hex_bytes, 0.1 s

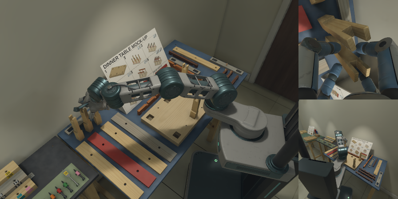R -272 923 738, -29 88 37, 16 -34 93, 46, tips 0 -33 157, 33 0 157, 0 32 158, -32 0 157. Base. Camera 1881, 0 76 65, 100 0 0

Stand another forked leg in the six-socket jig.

800800800800800800B64800800800800800800800800800800800800800800800
